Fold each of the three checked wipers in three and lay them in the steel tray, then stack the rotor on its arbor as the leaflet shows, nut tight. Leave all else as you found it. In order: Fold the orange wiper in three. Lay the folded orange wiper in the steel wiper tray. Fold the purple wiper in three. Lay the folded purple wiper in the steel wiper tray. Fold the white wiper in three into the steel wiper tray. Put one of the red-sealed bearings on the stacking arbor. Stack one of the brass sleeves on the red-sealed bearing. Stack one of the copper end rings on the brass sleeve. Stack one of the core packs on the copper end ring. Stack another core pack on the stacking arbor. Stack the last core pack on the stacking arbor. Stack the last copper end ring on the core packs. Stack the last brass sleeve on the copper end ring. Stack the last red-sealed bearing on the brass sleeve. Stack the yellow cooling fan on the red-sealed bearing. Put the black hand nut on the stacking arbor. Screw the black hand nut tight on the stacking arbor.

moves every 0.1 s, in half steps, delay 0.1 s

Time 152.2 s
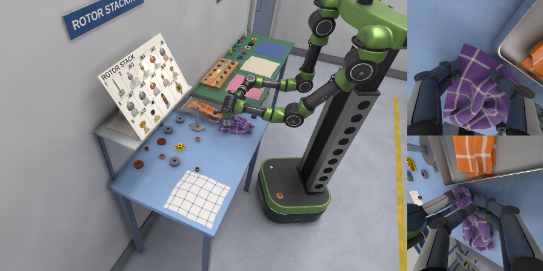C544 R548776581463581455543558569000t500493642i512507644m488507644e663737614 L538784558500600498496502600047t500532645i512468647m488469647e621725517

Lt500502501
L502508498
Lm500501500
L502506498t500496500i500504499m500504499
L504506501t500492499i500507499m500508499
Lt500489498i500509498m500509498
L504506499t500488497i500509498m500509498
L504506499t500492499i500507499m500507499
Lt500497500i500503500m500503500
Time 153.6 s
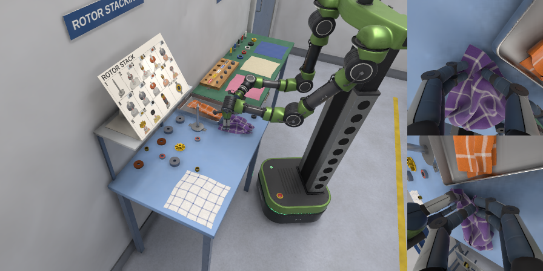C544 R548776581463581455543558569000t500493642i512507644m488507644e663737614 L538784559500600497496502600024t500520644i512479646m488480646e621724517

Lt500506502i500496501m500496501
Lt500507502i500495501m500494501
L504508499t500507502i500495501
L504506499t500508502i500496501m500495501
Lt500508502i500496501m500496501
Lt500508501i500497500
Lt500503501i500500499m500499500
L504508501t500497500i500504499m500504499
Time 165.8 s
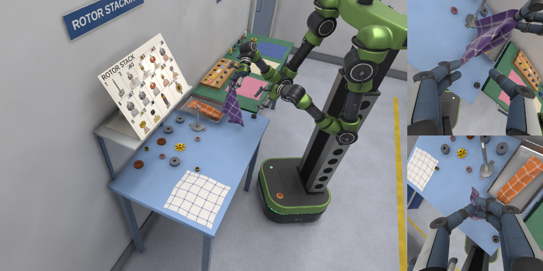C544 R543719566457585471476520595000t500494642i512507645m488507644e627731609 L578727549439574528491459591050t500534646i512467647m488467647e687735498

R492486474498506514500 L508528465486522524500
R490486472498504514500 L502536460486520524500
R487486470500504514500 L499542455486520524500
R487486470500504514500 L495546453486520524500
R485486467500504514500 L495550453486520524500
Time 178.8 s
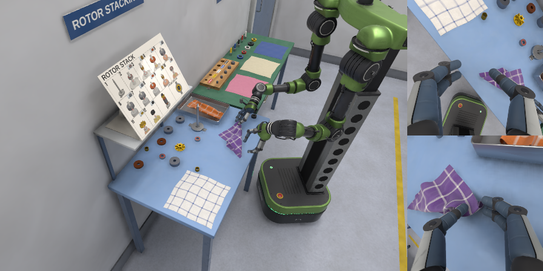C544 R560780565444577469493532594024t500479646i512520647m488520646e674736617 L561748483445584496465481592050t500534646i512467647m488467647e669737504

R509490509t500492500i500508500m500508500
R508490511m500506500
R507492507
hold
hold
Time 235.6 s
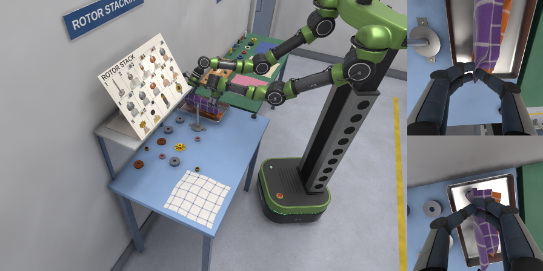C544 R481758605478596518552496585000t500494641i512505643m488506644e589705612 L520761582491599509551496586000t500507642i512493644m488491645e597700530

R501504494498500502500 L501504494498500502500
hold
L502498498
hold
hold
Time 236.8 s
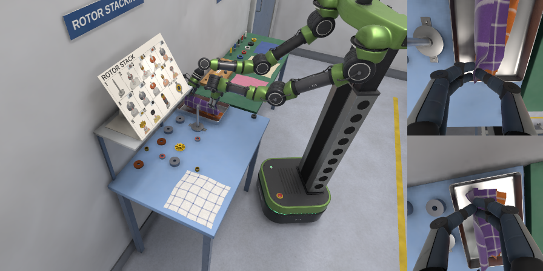C544 R480760604476596513550501586000t500494641i512505643m488506644e590706612 L520763581489599506550501586000t500507642i512493644m488491645e598701531

R502506500482492511500 L506506503480494511500
R502510500478490513500 L506510503477494515500
R504514501477490515500 L505510505475494514500
R504516503475488514500 L507514507475494514500
R505520505475488514500 L509516509475494514500
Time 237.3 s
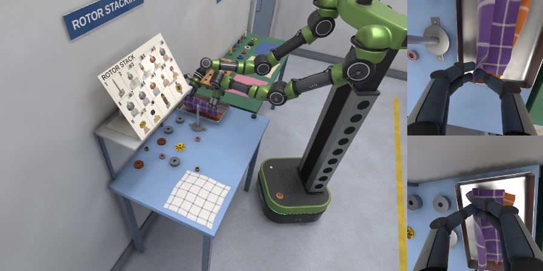C544 R480762604468595498544517588000t500494641i512505643m488506644e593709616 L520765581481598491546517587000t500507642i512493644m488491645e601703534

R508524511475488514500 L512520514475494514500
R512526516478490513500 L513524520475494514500
R513526520482494509500 L515524523482494511500
R515524521489496506500 L517522523
R515524521495496503500 L517520523
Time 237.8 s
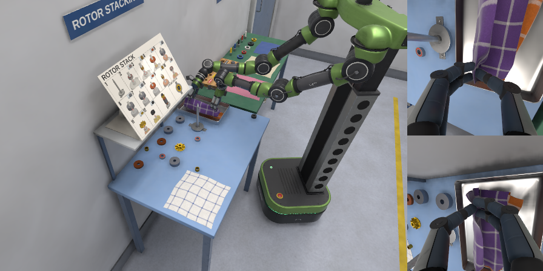C544 R481768606461590482536533587000t500494641i512505643m488506644e595711621 L521769585474593475540535585000t500507642i512493644m488491645e604703540

R515524521 L515520523
R515522523 L515518523
R514520525502500498500 L515518523502498500500
R516520525 L515516523502500498500
R516518525 L515516523504500499500
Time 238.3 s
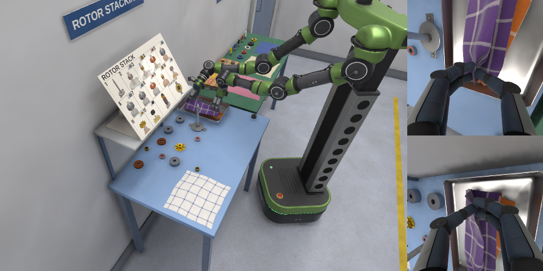C544 R484773611461590481535534587000t500494641i512505643m488506644e596711624 L524774590473593474539535585000t500507642i512493644m488491645e604701543

R516518525503500496500 L515514523
R515516523503502494500 L515512521503500496500
R513512520 L513508518
R511510518501500494500 L512506516503500496500
R510506514 L510504512
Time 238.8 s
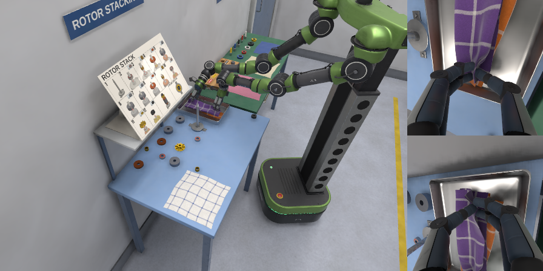C544 R486777616463591482536532588000t500494641i512505643m488506644e597712626 L526777595475594475540533585000t500507642i512493644m488491645e603698546

R507502509 L509502507
hold
hold
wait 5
L505496495
hold
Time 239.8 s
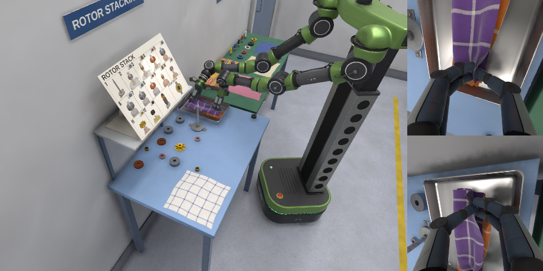C544 R487778618464592482536531588000t500494641i512505643m488506644e596711627 L527778596476594476540532586000t500507642i512493644m488491645e603696547

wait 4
L504498499
R504496499t500514493i500489495m500488495 Lt500487494i500510496m500511495
R504496501t500506498i500496499m500495499 L504498501t500491496i500507497m500508497
R506498503500502500500t500492503i500508502m500508502 L504496501t500493497i500506498m500507497
R506498503502502498500t500488504i500512503m500511503 L506496503502500498500t500499500i500499500m500501499
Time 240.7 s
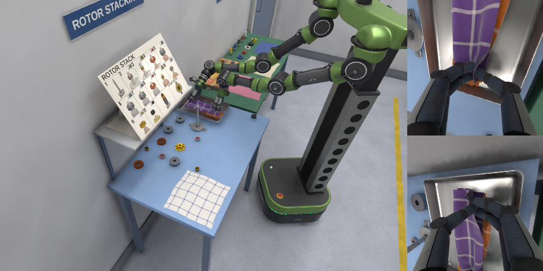C544 R487777618464592482536531588000t500494642i512505644m488506644e596711627 L527778596476594476540532586000t500507642i512493644m488491645e603697547

R507496505t500483504i500516503m500515503 L508496503t500511503i500489502m500491501
R507494505505502497500t500488502m500511501 L507494505505500497500t500515503i500487502m500489502
R507486505507502497500i500507500m500507500 L507486505507502495500t500514503i500488502m500489502
R507476505511502494500t500497500i500504500m500504500 L507474505511502494500t500509501i500492501m500493501
R505464505513502494500t500498500m500503500 L508466503513502494500m500496500
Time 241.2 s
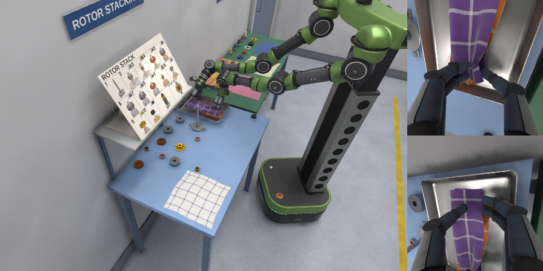C544 R488777619466593484538529588026t500477646i512521647m488521647e597712627 L528777598477595478541530586022t500520645i512481646m488481646e603696548

R506458501511502494500 L508460499511502496500
R504456499509502495500i500501500 L507456497509500495500t500501500i500498500m500498500
R505456497507502497500i500501500 L505456497507500497500t500501500
R505454497507502497500t500499500i500501500m500501500 L505454495507500497500t500501500m500498500
R507454497i500501500 L507456495507500497500t500501500m500499500
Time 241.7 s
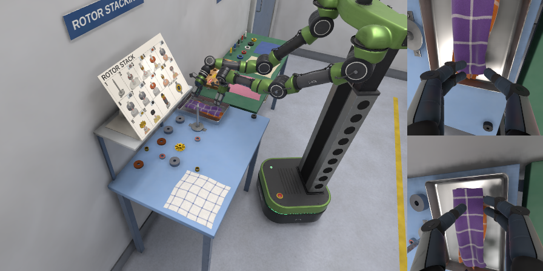C544 R488770620469595491540521589031t500476646i512523647m488523647e598713625 L528770598480597485543522588031t500524646i512476647m488477646e604700544

R507456495507502497500t500499500i500501500m500501500 L507458493t500501500i500499500m500499500
R507460495 L507460493505502497500
R507466493504502499500 L507466493
R505474495 L505476495502500498500
R505484497502500498500 L505484497502500498500
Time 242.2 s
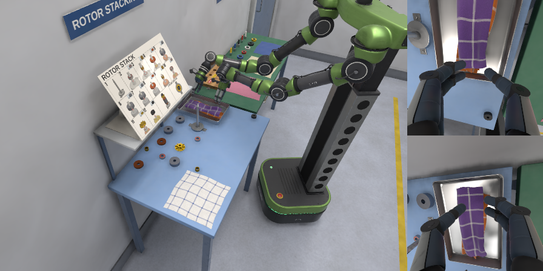C544 R489762620470595495541518589033t500474646i512524647m488524647e599714624 L529762598482598489544518588033t500526646i512475647m488475647e605703542

hold
hold
hold
R507494491t500499500i500501500m500501500 L509494493t500501500m500499500
R515490484t500498500i500502500m500502500 L518492489502498502500t500502500i500499500m500498500
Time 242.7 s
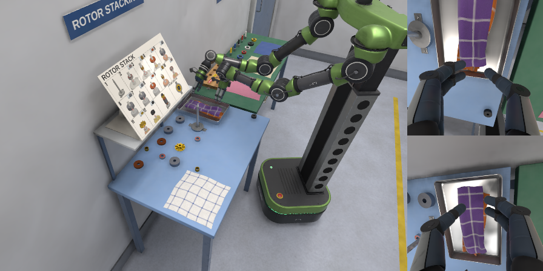C544 R489760619471596496542517589033t500474646i512524647m488525647e599714624 L529760598483598490544517588033t500526646i512475647m488475647e605703542

R527486470502498500500 L534486477504496503500
R539480458502496498500t500498500i500502500m500502500 L548482465505494505500t500502500i500497500m500498500
R551478445503494496500 L562478453507494505500
R559474434505492497500t500497500i500503500m500503500 L573476445507492505500t500502500i500497500m500498500
R564478429505492497500 L578478439507492505500t500502500m500498500
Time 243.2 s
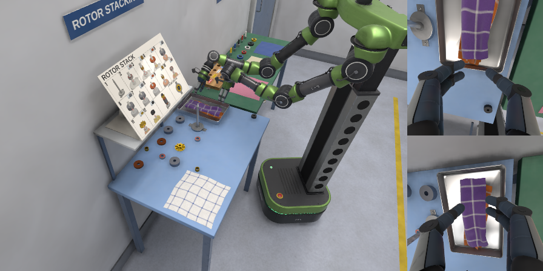C544 R495758614472596496540516590038t500472646i512527647m488527647e603718621 L536758593481598492541516590038t500528646i512473647m488473647e613712537

R564480427505492497500t500497500i500503500m500503500 L579480437507492507500t500503500i500498500m500497500
R564486425503492496500 L579486435507492507500t500502500
R565490423503492496500t500498500i500502500m500502500 L579490435507492505500t500502500i500497500m500497500
R565494423503492494500 L577496433508492503500
R563496421503492494500t500498500i500502500m500502500 L575498433506492501500t500503500i500497500m500498500
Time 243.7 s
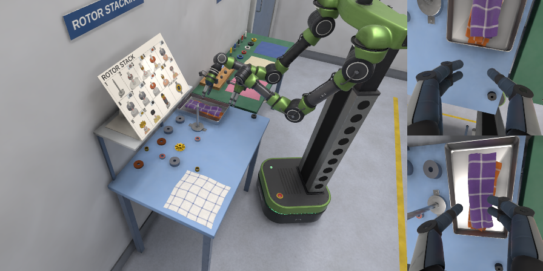C544 R507754599474596497535512593044t500469646i512530647m488530647e612724615 L551754581476597496536512593044t500531646i512470647m488470647e629726526

R563498421503492492500 L573500433506492501500t500502500m500498500
R561502421503494492500t500497500i500503500m500503500 L572502430506494501500t500503500i500498500m500498500
R561504421505494493500 L572504430506494501500m500498500
R559506420505494495500i500503500m500503500 L570506430506494501500t500502500i500498500m500498500
R556506424503494494500 L565508433504494499500m500498500
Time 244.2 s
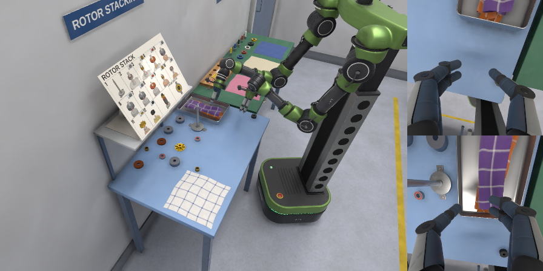C544 R520754584478598499531508595050t500466646i512533647m488533647e619728609 L566754568475597500531508595050t500534646i512467647m488467647e645734515

R549508433503494494500 L558510440504494499500
R539508447 L544508452
R526506464 L532506466502496500500
R515504480500498498500
hold
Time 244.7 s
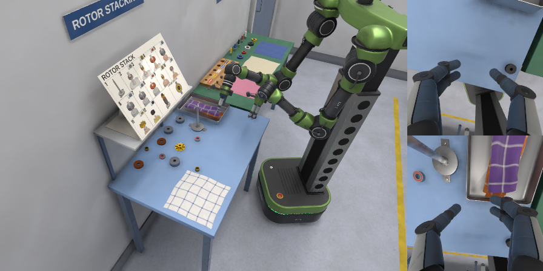C544 R529756571481598500528505596052t500465646i512535647m488535647e624730606 L576756557475597502527505596053t500535646i512466647m488466647e657737508

hold
L502500498
hold
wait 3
L499500504
R502498502
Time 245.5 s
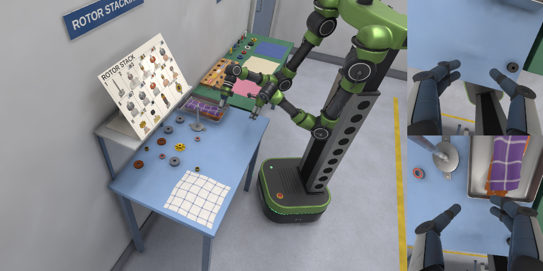C544 R530756570482598500528505596053t500465646i512535647m488535647e624730605 L577756556475597502527505596053t500535646i512466647m488466647e659737507

hold
L502500500
hold
hold
B500504497
B500516488
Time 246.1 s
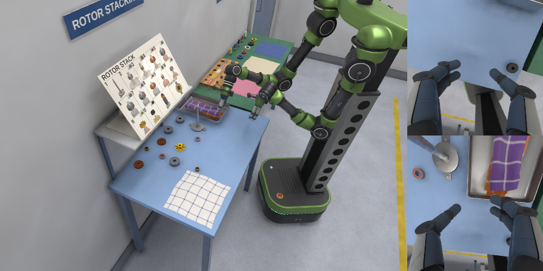C544 R530756570482598500528505596053t500465646i512535647m488535647e624730605 L577757556475597502527505596053t500535646i512466647m488466647e659737507

B500531475
R502498490 B501544466
B501550463
B501548464
B500539470
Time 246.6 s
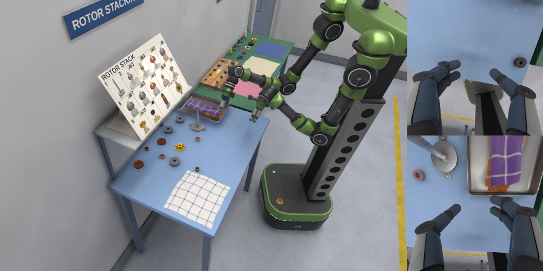C544 R532756567482598502537505593053t500465646i512535647m488535647e629730593 L578756548475597504536505593053t500535646i512466647m488466647e654737492

B500524480
B501509492
B502505499
B504511501
B507520500
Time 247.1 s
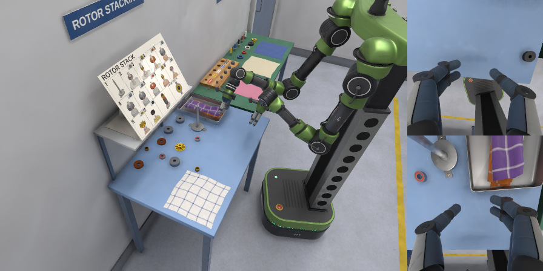C544 R533756565482598503543505590053t500465646i512535647m488535647e632730584 L577756543476597505542505591053t500535646i512466647m488466647e650737482

B510529500
B512537500
B515544500
B517549500
B518553500
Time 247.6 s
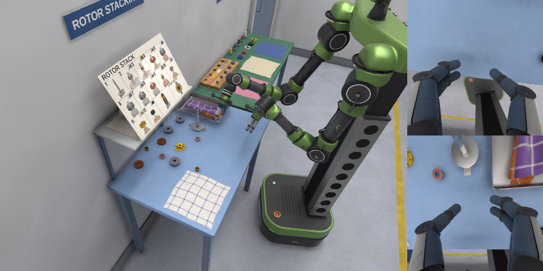C544 R525756548482598503542505590053t500465646i512535647m488535647e624730568 L570757526476597506542505591053t500535646i512466647m488466647e643737465

B519557500
B521561500
B522564500
B522565500
B523565500
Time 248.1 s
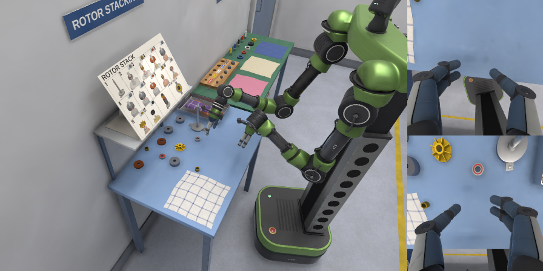C544 R511756517482598503543505590053t500465646i512535647m488535647e610730537 L556756496476597506542505591053t500535646i512466647m488466647e629737434

B523565500
B522564499
B521562499
B520558500
B518553500
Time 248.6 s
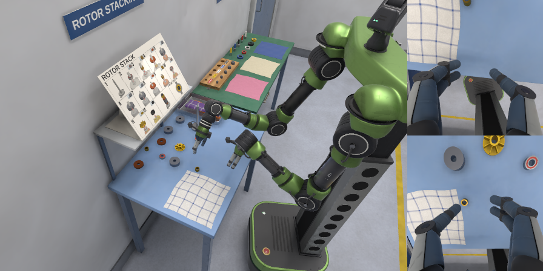C544 R495756483482598503543505590053t500465646i512535647m488535647e595730503 L540757461476597506542505591053t500535646i512466647m488466647e613737400

B516548500
B514543500
B512536500
B510529500
B508522500
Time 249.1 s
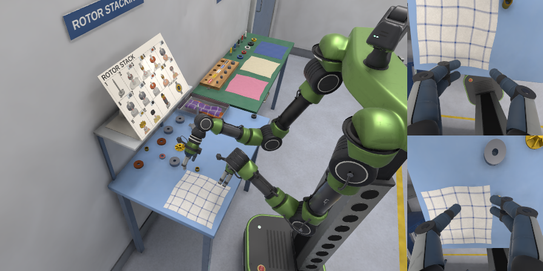C544 R484756458482598503543505590053t500465646i512535647m488535647e584730478 L529757436476597506542505591053t500535646i512466647m488466647e602737376

B505514500
hold
hold
hold
hold
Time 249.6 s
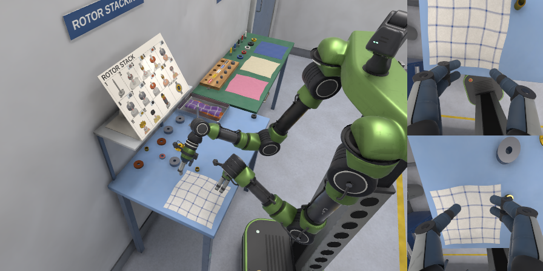C544 R481756452482598503543505590053t500465646i512535647m488535647e581730472 L526757430476597506542505591053t500535646i512466647m488466647e599737369

hold
hold
hold
hold
hold
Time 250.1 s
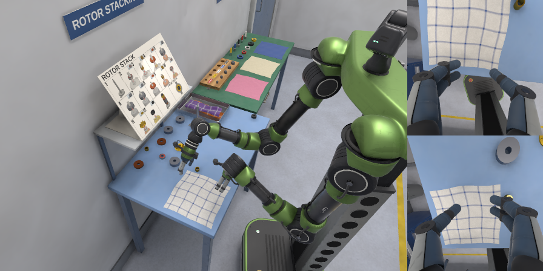C544 R481756452482598503543505590053t500465646i512535647m488535647e581730472 L526757431476597506542505591053t500535646i512466647m488466647e599737369

R502504500500500498500 L502504500500500498500
R500514500 L500514500499500496500
R498528500499500494500 L496528501499500492500
R496540501499500492500 L495540503498500488500
R496548501500500488500 L493548503498502486500
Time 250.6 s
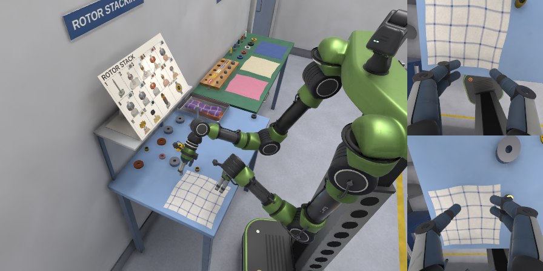C544 R481758452484599503543504590053t500465646i512535647m488535647e580730472 L526758431478597505542505591053t500535646i512466647m488466647e598737370

R496552501500500488500 L493552503498502486500
R498554502498500488500 L493554503498502486500
R498556502498500488500 L496554501499500484500
R498556500498500488500 L498556502496500485500
R500556500500500488500 L498556502494500487500
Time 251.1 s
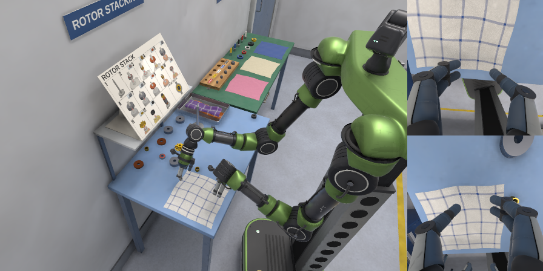C544 R480769453492600502543501590053t500465646i512535647m488535647e577728472 L524769431488599504543501590053t500535646i512466647m488466647e595736371

R500554500500500490500 L498556502492500489500
R500552500501500492500 L498552502492500489500
R500542500501500494500 L500542502491500491500
R502532500501500496500 L500530502
L502518500496500497500
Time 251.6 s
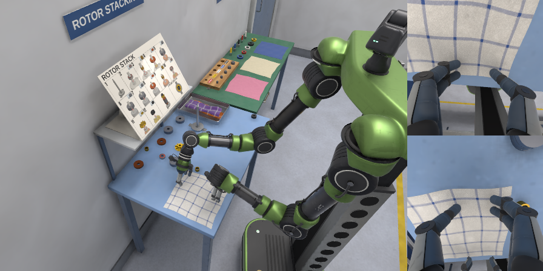C544 R480780453500600502543498590053t500465646i512535647m488535647e574727472 L524780432497600499543502590053t500535646i512466647m488466647e592736373

L502508500
hold
hold
hold
R500502500 L502500498
R500504500 L502504498
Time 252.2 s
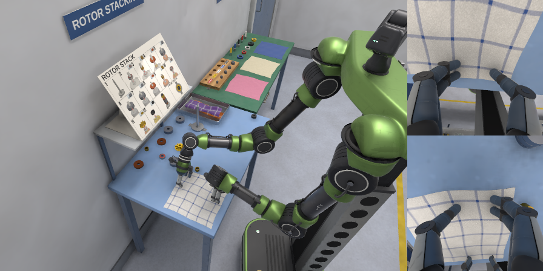C544 R480782453501600502543498590053t500465646i512535647m488535647e574727472 L524782432499600497543503590053t500535646i512466647m488466647e591736374

R502506500 L502506498
R502508500 L500508500
R502508498 L500508500
R502510498 L502510500
R502510500t500499500 L502510498
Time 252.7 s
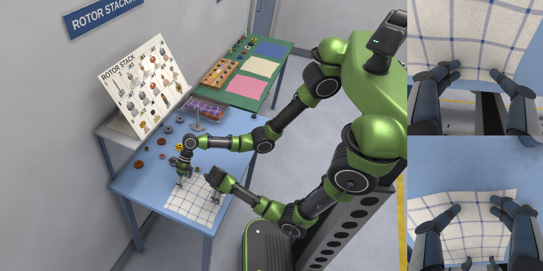C544 R480784453500600502543498590052t500465646i512535647m488535647e574726472 L524784432499600498543503590053t500535646i512466647m488466647e591736374

R502510500500500498500 L502510498t500501500
R502508500t500498500
Rt500497500 L500508498
Lt500502501
L502506498
Lt500502501
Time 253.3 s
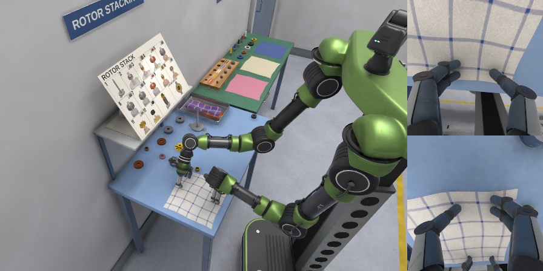C544 R480784453501600502543498590052t500465645i512535647m488535647e573726472 L524784432499600499543502590052t500535645i512466647m488466647e591736374

Rt500496501
hold
Lt500503501
R504506501t500501500i500498499m500498499 Lt500498500i500502500m500502500
Rt500506499i500495499m500495499 Lt500494499i500505499m500504499
Rt500508499i500494499m500493499 Lt500493499i500506499m500505499
hold
Rt500509499i500493499m500493499 Lt500493499i500505499m500506499
R504506501 Lt500495500i500504500m500505500
Ri500495500m500496500 L502506498t500494500i500505500m500505500
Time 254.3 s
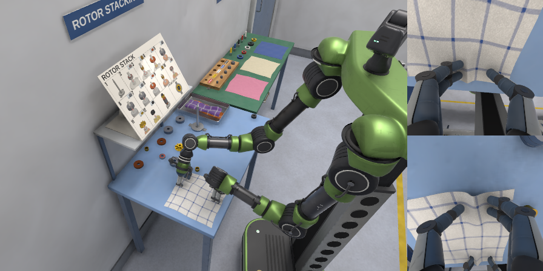C544 R480784453501600502543498590038t500473644i512528646m488528646e573726472 L524784432499600498543502590040t500528644i512472646m488471646e591736374

R502506500t500501501 Lt500497500m500504500
Ri500499501
R502508500t500499502 Lt500500501
Rm500500501 L500508498t500501501m500500501
R504508501t500496502i500501501m500502501 Lt500502502i500498501m500499501
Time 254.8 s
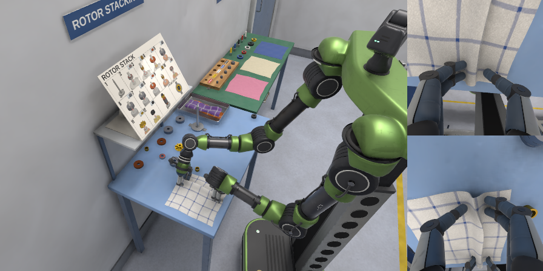C544 R480784453501600502543498590029t500478644i512524646m488524646e573726472 L524784432498600498543502590030t500523644i512477646m488476645e591736374

Rm500501501 Lt500504502m500499501
R504508501 L502506498
Rt500500501i500499500m500499500 Lt500501501i500501500m500501500
Rt500503499i500497499m500497499 Lt500495499i500505499m500504499
Rt500505499i500495499m500495499 Lt500491498i500509498m500508499
R504506501t500504499i500496499 Lt500491498m500507499
R504506501t500506499i500495499m500494499 L502506498t500490497i500509498m500509498
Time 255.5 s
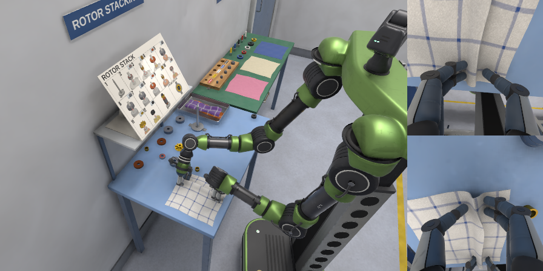C544 R480784453501600502543498590025t500480644i512522645m488522646e573726472 L524784432499600498543502590023t500519643i512480646m488479645e591736374

Rt500508498i500493499m500493499 Lt500494499m500506499
R504506501t500512496i500490498m500490497
Rm500492498 L502504500t500500501i500501501m500501501
Rt500504500i500496500m500496500 L502506500t500503502i500499502m500499502
R502504500t500498502i500500501m500500501 Lt500504502i500498502m500498502
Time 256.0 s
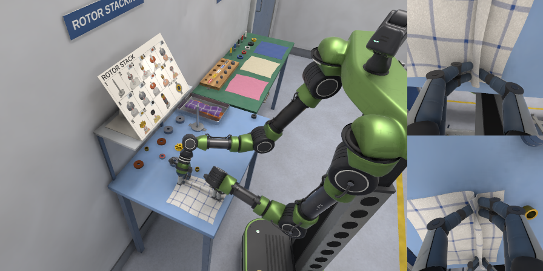C544 R480785453501600502543497590002t500492640i512512643m488511643e573726472 L524785432499600497543503590006t500511642i512488644m488487643e591736374

R502506500t500496503i500502502m500502502 Lt500504502
Rt500496503i500503502 Lm500497502
Rt500495502m500503502 L502506498t500504502i500497502
Rt500495502i500503502 Lm500497502
Rt500495502i500503502m500503502 Lt500504502
Rt500494503i500504502m500504502 Lt500504502i500496501m500496502
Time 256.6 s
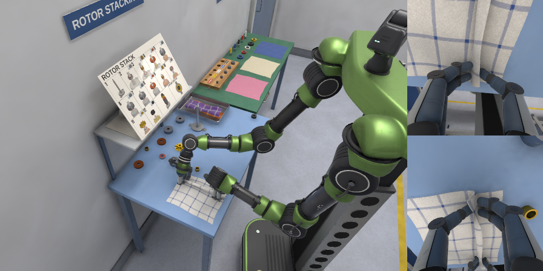C544 R480785453501600502543498590005t500490643i512512644m488511644e573726472 L524784432498600498543503590009t500513644i512488645m488487645e591736374

Rt500494503i500504502 Lm500497502
R502508500t500494503m500504502 Lt500505502i500496501
Rt500497501i500502501m500502501 Lt500502501i500499501m500498501
R504506501t500501500i500499500m500498500 Lt500496499i500505499m500503500
Rt500505498i500495499m500495499 L502506498t500490496i500509497m500507498
Rt500506498 Lt500489495i500509497m500508497
Rt500510496i500492497m500491497 Lt500486494i500511496m500511496
R502506498t500511495i500492497m500491497 L504504501t500489495m500508497
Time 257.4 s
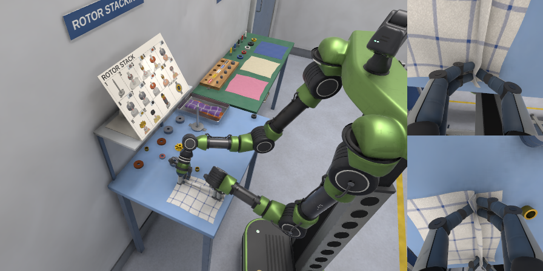C544 R480785453501600502543497590001t500492642i512510644m488509644e573726472 L524785432499600497543503590000t500508642i512492644m488491644e591736374

Rt500509496i500493498m500492497 Lt500490496i500508497
Rt500508497m500493498 L504506501t500491496m500507498
Rt500507497i500495498m500494498 Lt500492497i500507498
Rt500506498i500495499 Lm500506499
Rt500505498i500496499m500495499 L502508498t500493497i500506498
Rt500504499m500496499
R502508500t500510496i500492498m500491497 L502508498t500488494i500510496m500509496
Rt500512494i500490496m500489496 Lt500487494i500511496m500510496
R502506500t500517491i500486494m500485494 L502506500t500484491i500514494m500513495
Rt500518490i500486494m500484493 Lt500483490i500515493m500514494
Ri500486494
L504506499
